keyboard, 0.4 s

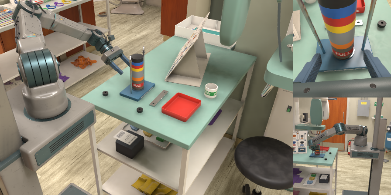R -103 711 1282, 71 56 -43, -52 0 -85, 76. Base. Camera 820, 0 57 82, 100 0 0

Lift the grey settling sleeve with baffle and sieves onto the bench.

> d17 f5 s11
